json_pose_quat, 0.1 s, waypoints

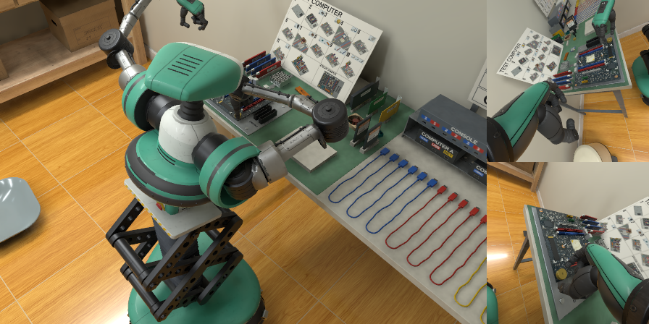R 363 121 902, 1 -1 -100, 70 71 0, 20, tips 15 22 125, 16 71 126, 6 44 74, -10 40 66, -21 39 59. L 458 497 1023, 0 0 -100, -50 87 0, 22, tips 17 -21 106, 17 -72 108, 6 -44 74, -10 -41 66, -21 -39 59. Base. Camera -407 -819 1964, 43 51 -74, 76 -65 -1
{"right": {"position": [0.363, 0.121, 0.902], "rotation": [0.006, 0.378, 0.926, -0.003], "gripper": 0.020, "thumb": [0.015, 0.022, 0.125], "index": [0.016, 0.071, 0.126], "middle": [0.006, 0.044, 0.074], "ring": [-0.010, 0.040, 0.066], "little": [-0.021, 0.039, 0.059]}, "left": {"position": [0.458, 0.497, 1.023], "rotation": [0.001, 0.258, -0.966, 0.000], "gripper": 0.022, "thumb": [0.017, -0.021, 0.106], "index": [0.017, -0.072, 0.108], "middle": [0.006, -0.044, 0.074], "ring": [-0.010, -0.041, 0.066], "little": [-0.021, -0.039, 0.059]}, "base": [0.000, 0.000, 0.000]}

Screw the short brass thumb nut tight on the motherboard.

{"right": {"position": [0.366, 0.119, 0.901], "rotation": [0.003, -0.008, 1.000, -0.001]}, "left": {"position": [0.458, 0.497, 1.022], "rotation": [0.002, 0.259, -0.966, 0.000], "thumb": [0.017, -0.021, 0.107], "middle": [0.006, -0.043, 0.074], "little": [-0.022, -0.039, 0.060]}, "base": [0.001, 0.001, 0.000]}
